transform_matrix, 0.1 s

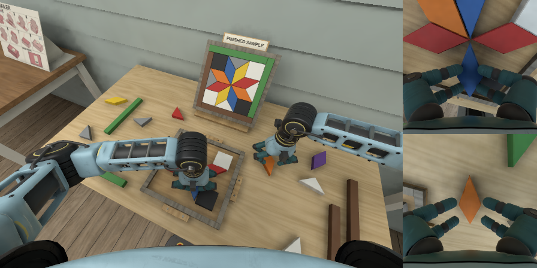R 391 -244 27, 0 0 -100, -11 -99 0, 37, tips 19 -26 111, 19 27 112, -19 27 112, -19 -27 112. L 301 20 30, 0 1 -100, -3 -100 -1, 21, tips 19 19 108, 19 -18 109, -19 -18 109, -19 18 109. Base. Head 0 55. Camera 125 -1 568, 57 0 -82, 0 -100 0
right matrix: 0.994 -0.105 -0.001 0.391 -0.105 -0.994 -0.003 -0.244 -0.001 0.003 -1.000 0.027; gripper: 0.037; thumb: 0.019 -0.026 0.111; index: 0.019 0.027 0.112; middle: -0.019 0.027 0.112; ring: -0.019 -0.027 0.112
left matrix: 0.999 -0.035 0.004 0.301 -0.035 -0.999 0.005 0.020 0.004 -0.005 -1.000 0.030; gripper: 0.021; thumb: 0.019 0.019 0.108; index: 0.019 -0.018 0.109; middle: -0.019 -0.018 0.109; ring: -0.019 0.018 0.109
base: 0.000 0.000 0.000
head: 0.000 0.960

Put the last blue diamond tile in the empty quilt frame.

right matrix: 0.995 -0.104 0.000 0.391 -0.104 -0.995 -0.003 -0.244 0.000 0.003 -1.000 0.021; gripper: 0.033; thumb: 0.019 -0.024 0.110; index: 0.019 0.025 0.110; middle: -0.019 0.025 0.109; ring: -0.019 -0.024 0.109
left matrix: 0.999 -0.034 0.006 0.302 -0.034 -0.999 0.004 0.020 0.005 -0.005 -1.000 0.023; gripper: 0.006; thumb: 0.019 0.015 0.106; index: 0.019 -0.011 0.105; middle: -0.019 -0.011 0.105; ring: -0.019 0.012 0.105
